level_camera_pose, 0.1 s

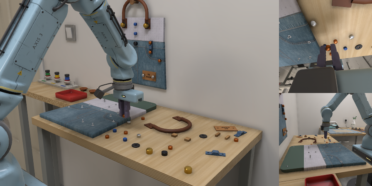R -59 331 926, 0 100 0, 76 0 -65, 12. Camera 393, 0 27 96, 100 1 0
R485583481500600500576500435012

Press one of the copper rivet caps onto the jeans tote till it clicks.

R478583489500600500576500435000
